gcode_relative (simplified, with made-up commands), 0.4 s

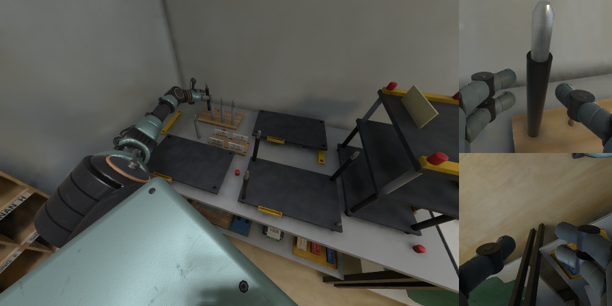R 227 -301 671, 9 -15 -98, 21 97 -13, 36, tips 0 -27 145, 12 26 147, -12 26 147. L 664 684 919, 91 11 -41, 12 -99 0, 35, tips 0 27 145, 12 -25 147, -12 -26 147. Base. Head 40 50. Camera 111 51 1402, 49 41 -77, 64 -77 0

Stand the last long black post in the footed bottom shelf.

T1 G91 G1 X0.0 Y0.0 Z0.0 A0.0 B0.0 C0.0 S36.3
T2 G91 G1 X-0.3 Y-0.3 Z-0.8 A0.0 B0.0 C0.0 S18.6
T2 M100 (thumb) 0.0 -10.5 0.1
T2 M100 (index) 0.0 11.9 0.0
T2 M100 (middle) 0.0 12.1 0.1
